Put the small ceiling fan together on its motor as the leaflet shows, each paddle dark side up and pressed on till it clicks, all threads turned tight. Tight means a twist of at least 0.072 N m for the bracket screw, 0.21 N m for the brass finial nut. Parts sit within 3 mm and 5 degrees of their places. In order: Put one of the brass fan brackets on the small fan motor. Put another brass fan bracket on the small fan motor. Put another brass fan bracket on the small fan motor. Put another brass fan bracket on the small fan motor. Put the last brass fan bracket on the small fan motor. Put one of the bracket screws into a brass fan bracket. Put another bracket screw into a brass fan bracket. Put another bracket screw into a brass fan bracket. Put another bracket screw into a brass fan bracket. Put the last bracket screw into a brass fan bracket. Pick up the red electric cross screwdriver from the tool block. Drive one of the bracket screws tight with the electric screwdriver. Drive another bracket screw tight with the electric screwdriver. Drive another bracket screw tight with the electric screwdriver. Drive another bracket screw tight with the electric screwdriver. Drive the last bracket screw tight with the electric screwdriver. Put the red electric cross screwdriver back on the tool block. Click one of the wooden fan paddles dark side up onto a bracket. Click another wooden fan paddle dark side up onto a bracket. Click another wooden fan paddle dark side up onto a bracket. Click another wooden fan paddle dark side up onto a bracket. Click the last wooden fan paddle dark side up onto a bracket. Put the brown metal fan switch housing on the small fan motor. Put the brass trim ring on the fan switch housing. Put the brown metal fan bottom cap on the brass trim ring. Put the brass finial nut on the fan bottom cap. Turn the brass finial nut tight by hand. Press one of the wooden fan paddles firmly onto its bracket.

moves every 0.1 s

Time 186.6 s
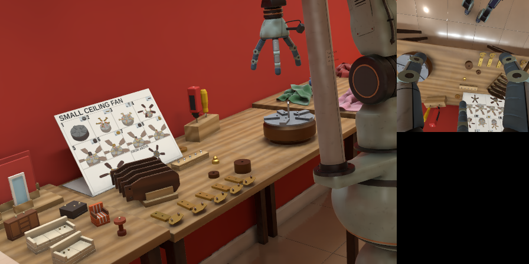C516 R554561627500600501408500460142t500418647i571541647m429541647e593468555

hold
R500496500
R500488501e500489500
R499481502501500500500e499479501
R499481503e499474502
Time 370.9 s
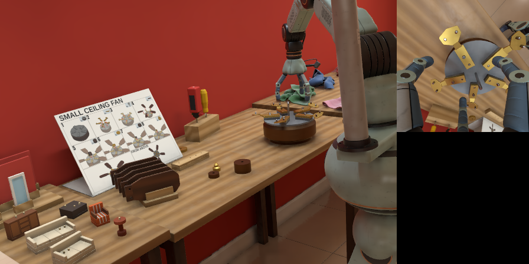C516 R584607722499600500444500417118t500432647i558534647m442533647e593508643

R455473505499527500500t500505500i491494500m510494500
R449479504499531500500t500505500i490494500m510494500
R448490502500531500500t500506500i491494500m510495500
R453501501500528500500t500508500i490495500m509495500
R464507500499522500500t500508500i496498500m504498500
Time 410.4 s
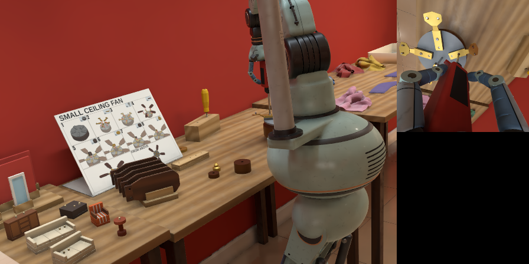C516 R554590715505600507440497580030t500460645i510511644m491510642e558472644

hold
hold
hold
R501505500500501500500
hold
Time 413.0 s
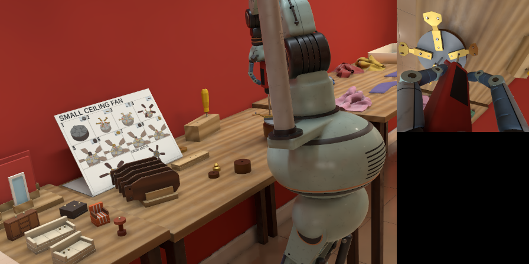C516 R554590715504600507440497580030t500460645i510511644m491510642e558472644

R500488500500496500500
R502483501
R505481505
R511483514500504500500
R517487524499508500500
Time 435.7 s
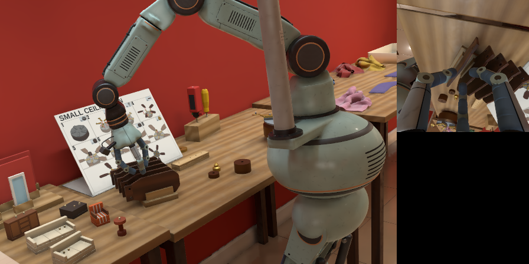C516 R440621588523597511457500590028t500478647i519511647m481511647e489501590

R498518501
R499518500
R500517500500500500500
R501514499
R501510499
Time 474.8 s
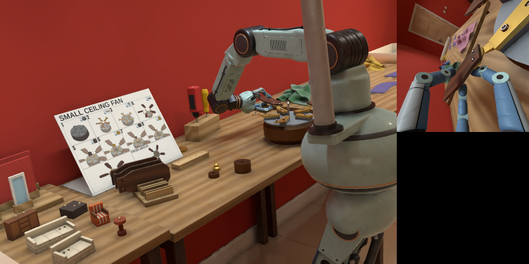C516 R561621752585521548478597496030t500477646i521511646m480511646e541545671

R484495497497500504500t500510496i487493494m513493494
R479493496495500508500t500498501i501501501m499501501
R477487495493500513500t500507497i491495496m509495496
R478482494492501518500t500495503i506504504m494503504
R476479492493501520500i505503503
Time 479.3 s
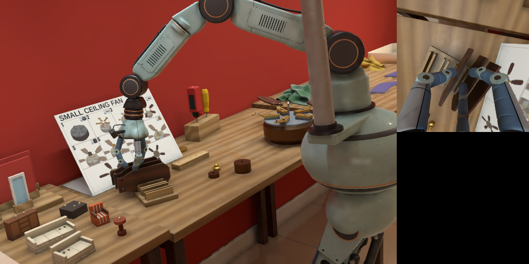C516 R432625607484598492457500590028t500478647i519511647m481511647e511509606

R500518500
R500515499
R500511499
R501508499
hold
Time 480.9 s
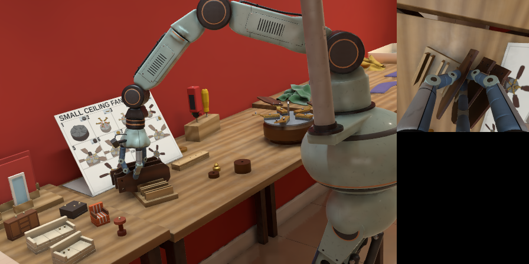C516 R433631606484598492458500591008t500487647i509506648m490506648e509514606

Rt500503499i498498499m503498499
Rt500519491i482489487m520488486
Rt500532479i468480469m535479468
Rt500538469i461475452m539475453
Rm538476454
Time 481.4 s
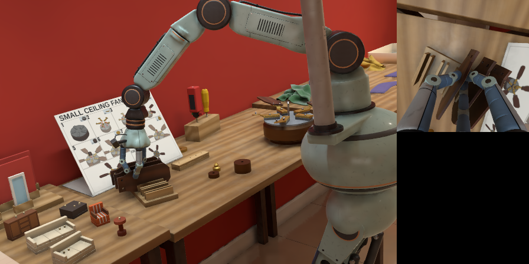C516 R433631606484598492458500591000t500490646i505505646m495505645e509514606

Rt500536471i462476453
hold
hold
R500494500
R500487500
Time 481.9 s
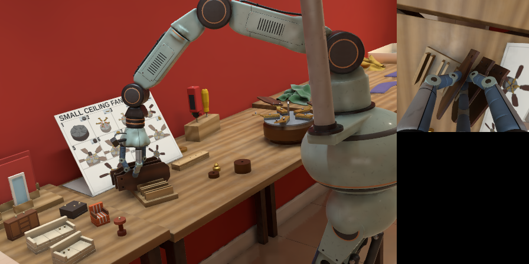C516 R433630606484598492458500591000t500490646i505505645m495505645e510513606

R500479500
R501473500
R503469502501499499500
R508467504502498498500
R517467509503496496500
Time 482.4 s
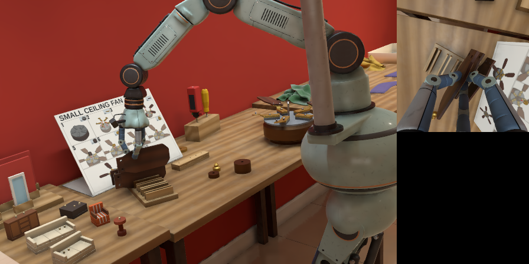C516 R434616607485599494456499590000t500490646i505505645m495505645e515503605

R526469515504494494500
R535471521506491492500
R543473525508489490500
R547476528508488488500
R548479529508487487500
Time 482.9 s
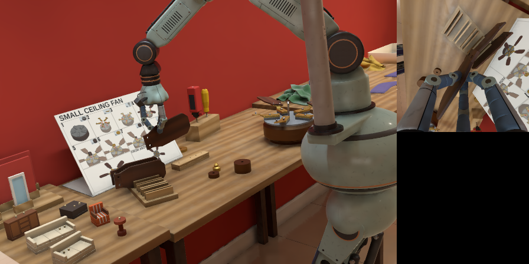C516 R457599621502600505439497579000t500490646i505505645m495505645e526488608

R548481530509486486500
R549482530509485485500
R548484530508485485500
R549485531508484484500
R550486532508483482500
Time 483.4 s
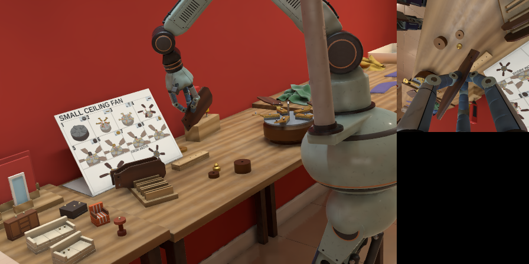C516 R484590638523594524419505558000t500490646i505505645m495505645e537478610

R549488532507483481500
R548490532507482479500
R548492534507481477500
R547495536506479476500
R545498537505478475500
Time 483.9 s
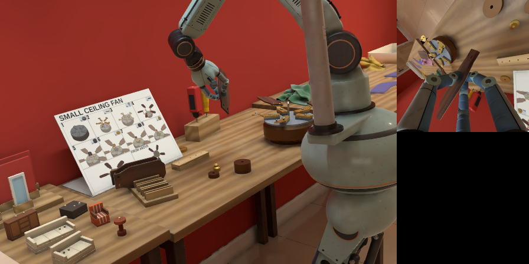C516 R510585658544576547411534529000t500490646i505505645m495505645e542475612

R542502539505478473500
R538507540504477471500
R533512542503476470500
R528516543503476470500
R523522544502475470500
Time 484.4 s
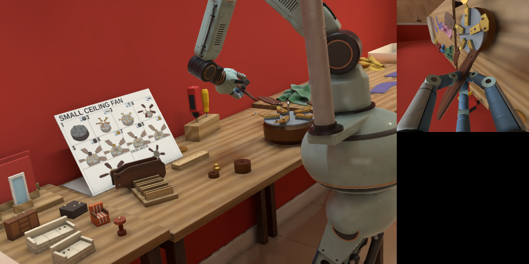C516 R529590681551546573435576497000t500490646i505505645m495505645e536482620

R518527544501475471500
R512533543501476471500
R507538542500477473500
R502541539499479476500
R499539533500483480500
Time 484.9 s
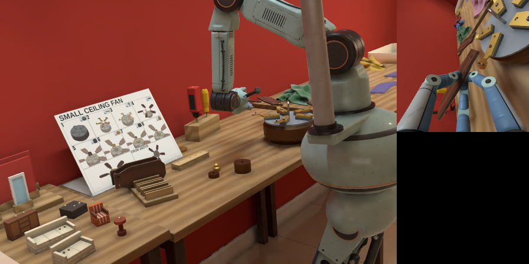C516 R533605703536526590480596481000t500490646i505505645m495505645e526504638

R498532524500487486500
R497524516499491491500
R498513508500495495500
R500506503
hold
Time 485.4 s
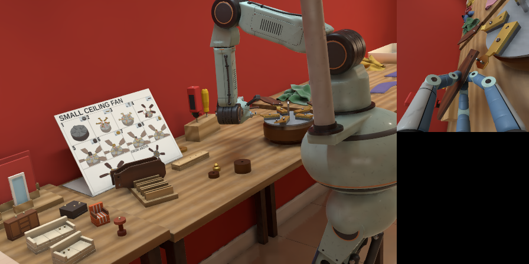C516 R532616711527520594499598480000t500490646i505505645m495505645e524517646

hold
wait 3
R500500500499500501500
R500502500499500502500
R500503500500500502500
R500504500500500503500
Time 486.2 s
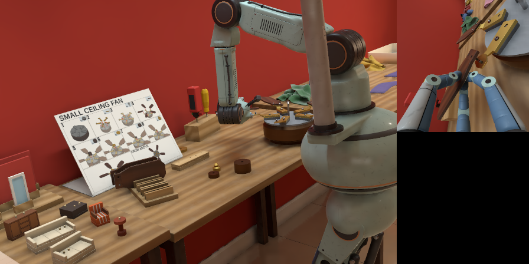C516 R532617711527521594497598479000t500490646i505505645m495505645e524517646

R500503501
R501503501499499502500
R501504500500499502500
R500504499
R499504499
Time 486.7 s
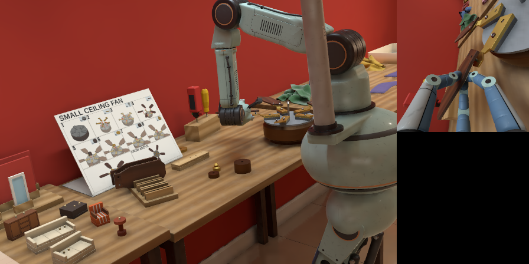C516 R532619711525523594493597479000t500490646i505505645m495505645e524518647

R499503499
R500504499
R500504499
R500504499
R500502500
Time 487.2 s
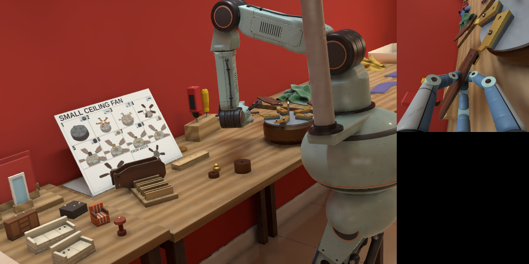C516 R532621710525522594493597479000t500490646i505505645m496505645e523520647

hold
hold
hold
hold
hold
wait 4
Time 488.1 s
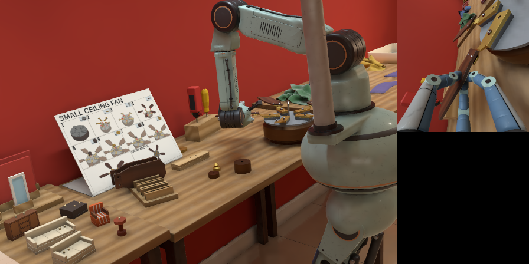C516 R532621710525522594493597479000t500490646i505505645m496505645e523520647

R500501500
R500503499
R500504499
R500504499
R500505498t500536471
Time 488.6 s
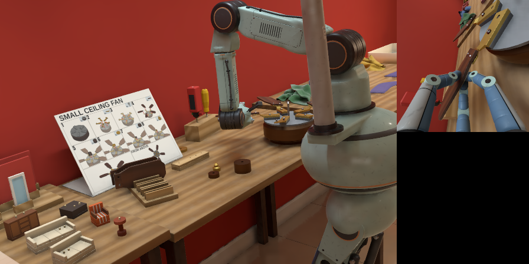C516 R532622710525522594493598479000t500489646i505504645m496504645e523521647

R500507498
R500508498i462477454m537477455
R500508498
Rt500538470
R500506499498500500500m537479456
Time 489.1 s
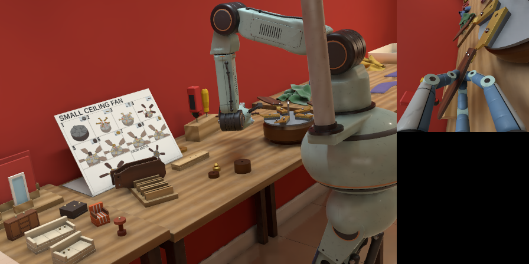C516 R532622710525521594493598480000t500486647i505501645m496502644e522522647

R500506499
hold
hold
R500503500
R500500500
R500498501
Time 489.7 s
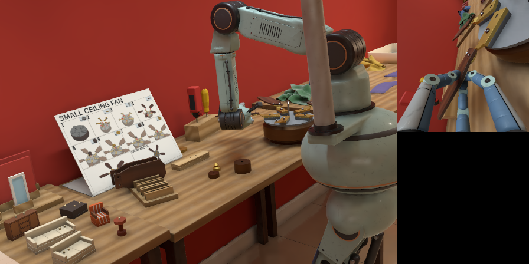C516 R532622710525523594493597479000t500488646i505503645m496503644e522521647

R500496501
hold
hold
hold
hold
Rt500536472
hold
hold
R500500500
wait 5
Rm536476455
Ri463476453m535476455
Rt500527482i471481471m527481472
Rt500508496i492493494m507494494
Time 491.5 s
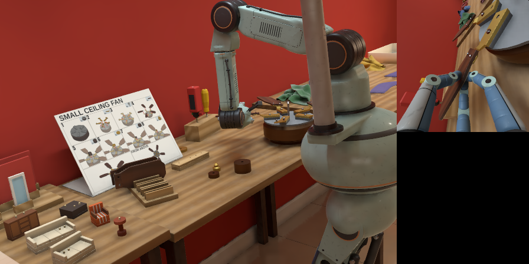C516 R532621710525523594493597478000t500490646i505505646m496505645e523520647

Rt500499500i504500500m496500500
Rt500497500i507501500m494501500
Rt500495500i509502500m491502500
Rt500486500i517506500m483506501
Ri516507500m482506501
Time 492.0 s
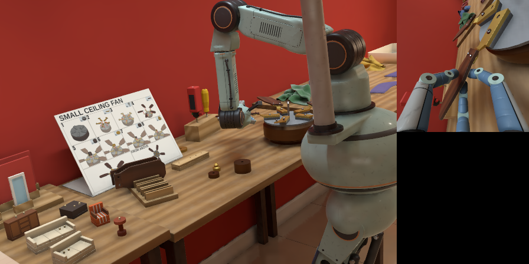C516 R532621710525523594493597478025t500479646i518510646m483510645e523520647

Rt500493500i510505500m487505501
Ri502501501m497501501
Rt500501500i498499501m502499501
hold
hold
Ri498500500m502500500
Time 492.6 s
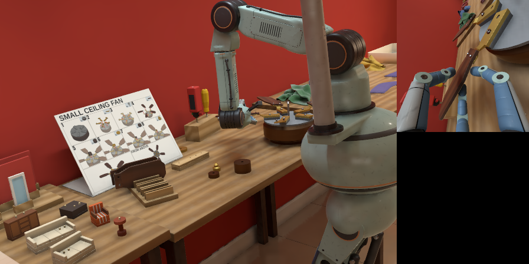C516 R532621710525523594493597478034t500476646i522512647m478512647e523520647

hold
hold
R500498496i499500500m501500500
R499497491499500500500t500506498i491495496m509495496
R498495485496500501500t500502500i498499500m502499500
R498493481492501503500t500508497i490494495m510494495
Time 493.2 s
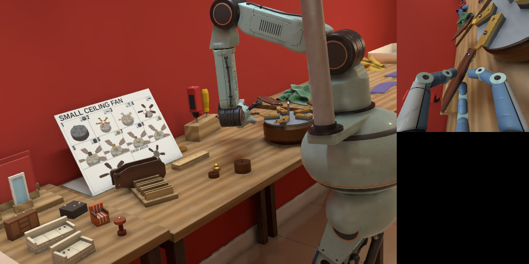C516 R531620705525527593492596474024t500479646i517510645m483510645e522517644

R498488480486501504500t500498501i502502501m498501501
R498483481482501505500t500498502i503502502m497502502
R496477484483502507500t500496502m495503503
R492475489486505510500
R484480494492510514500
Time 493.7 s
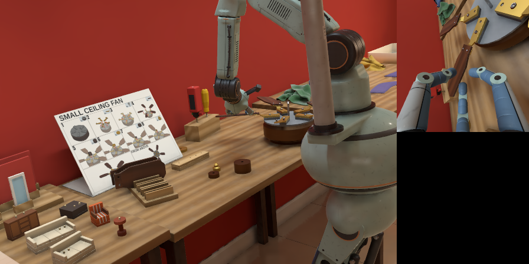C516 R528610696523554581476584451028t500478647i519511647m481511647e532493635

R477486497498516517500
R468494497502521520500
R461501494504525524500
R459504490504527525500
R457504485504527526500
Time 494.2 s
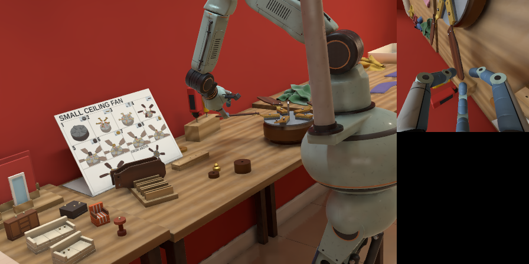C516 R509609692532563571427564476028t500477647i519511647m481511647e529493630

R454504480503527526500
R453504476501527525500
R452504471500527524500
R452504468499527524500
R453504466497525522500
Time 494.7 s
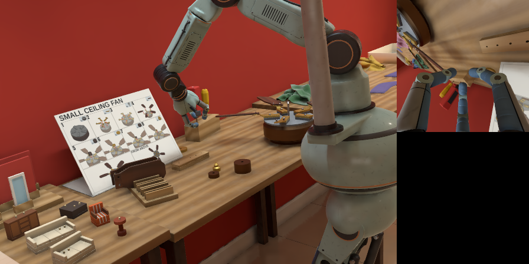C516 R483611676532577555405524522028t500477647i519511647m481511647e521500623

R454503464496524521500
R455503462495523519500
R455503460494522518500
R457503459493521517500
R459503459492519516500
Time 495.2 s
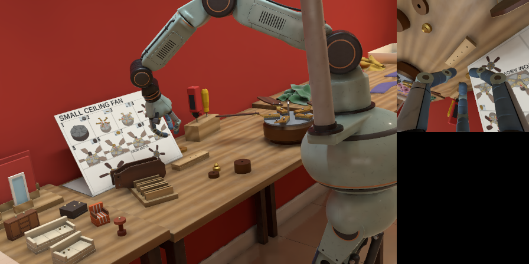C516 R459613653523591534419498559028t500477647i519511647m481511647e515506617

R459503458492519514500
R460503457491518513500
R461504456490517513500
R463503456489517512500
R466503458489516510500
